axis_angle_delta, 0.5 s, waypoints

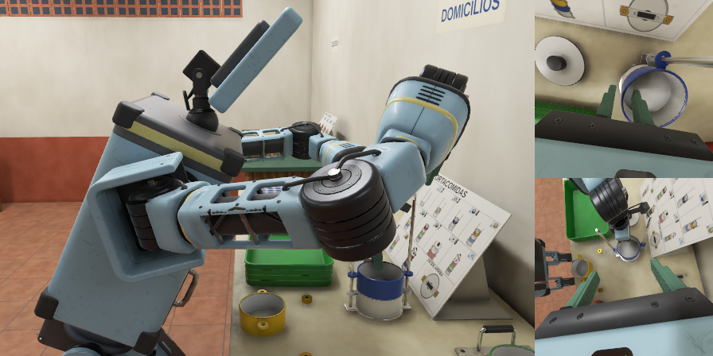R 514 -140 368, 0 53 -85, 100 0 0, 90. L 535 36 103, 14 -2 -99, -12 -99 0, 28. Base. Camera 189 -928 580, 7 97 -25, 100 -7 0

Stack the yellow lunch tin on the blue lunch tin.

right position: 0.0 0.0 0.0
left position: 0.0 0.4 4.8
base: 0.0 0.0 0.0
